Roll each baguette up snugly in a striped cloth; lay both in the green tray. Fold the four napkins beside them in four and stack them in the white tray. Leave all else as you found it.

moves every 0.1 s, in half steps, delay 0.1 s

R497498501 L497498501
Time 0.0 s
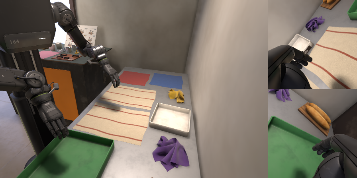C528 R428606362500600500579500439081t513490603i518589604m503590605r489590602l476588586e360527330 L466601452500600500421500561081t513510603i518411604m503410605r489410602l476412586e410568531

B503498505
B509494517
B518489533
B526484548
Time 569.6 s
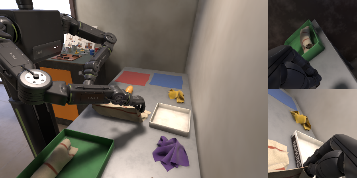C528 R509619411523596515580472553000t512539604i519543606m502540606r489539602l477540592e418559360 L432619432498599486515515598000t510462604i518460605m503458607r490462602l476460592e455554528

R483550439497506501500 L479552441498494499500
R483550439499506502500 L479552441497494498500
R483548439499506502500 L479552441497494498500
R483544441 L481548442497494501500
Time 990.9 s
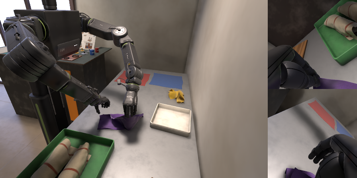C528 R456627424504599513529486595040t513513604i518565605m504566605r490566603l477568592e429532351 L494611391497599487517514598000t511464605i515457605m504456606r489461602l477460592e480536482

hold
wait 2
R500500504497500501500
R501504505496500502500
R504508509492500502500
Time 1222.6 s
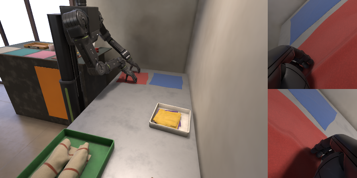C528 R497642551503600500599497484074t512495605i518582606m503582605r490582602l477583588e439590487 L506642604503600499401503516074t512504604i518418605m503417605r489417603l477418589e428560645

Rt502502500
hold
Rt501504501i500499500m500498500r500498500l500498501 Lt500497500i500503500m500502500r500501500l500502501
Rt501509501i500493500m500493500r500492500l500494503 Lt500491500i500508500m500508500r500507500l500507503
Rt501514501i500489500m500488500r500488500l500489503 Lt500487500i500512500m500512500r500511500l500510502
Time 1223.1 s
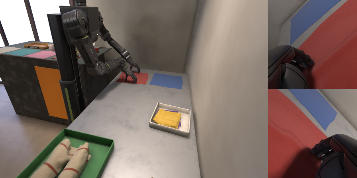C528 R497642551503600500599497484073t512495604i518581606m503581605r490581602l477582589e439590487 L506642604503600500401503516072t512504604i518420605m503419605r489418603l477420590e428560645

Ri500489500m500489500r500490500l500490502 Lt500490501i500506500m500508500r500507500l500504501
Rt501512500i500497500m500495500l500497501 Lt501491501i500503500m500501500r500507500l500503500
Rt501504500r500497500l500498500 Lt501481499i500508500m500503500r500506500l500504500
Rt501509500i500496499m500497499r500495500l500495500 Lt502473496i500513499m500506499l500504500
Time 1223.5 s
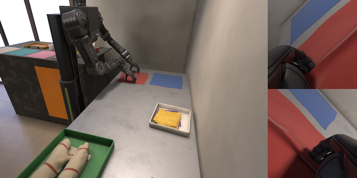C528 R497642551503600500599497484055t512503604i518571606m503570605r490570602l477573592e439590487 L505642604503600500401503516054t512495605i518429605m503427605r489429603l477428592e428560645

Rt502519500i500490499m500494499r500495500l500494500 Lt502475496i500513499m500507499r500504500l500504500
Rt502528497i500486498m500492498r500496500l500496500 Li500510499m500509499r500508500l500507500
Rt503527496i500488498m500492499r500495500l500496500 Lt500498500m500508500r500510500l500510500
Rt502515497i500491499m500492500r500492500l500492500 Lt499503501m500506500r500510500l500509500
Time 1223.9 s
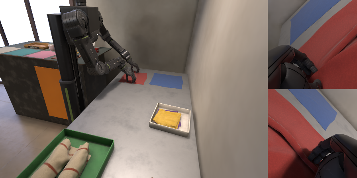C528 R497642551503600500599497484028t513521603i518559604m503563604r490564602l477566592e439590487 L506642604504600499401504516015t514468601i518444604m504437604r489437603l477436592e428561645

Rt500501500m500493500r500490500l500490500 Lt499505502m500504500r500507500l500507500
Rt499495502i500498501m500495501r500491500l500491500 Lt499505502r500505500l500505500
Rt499494502r500494500l500494500 Lt500504502i500499501
Rt499494502m500498501r500496500l500496500 Lt500504501r500502499l500502500
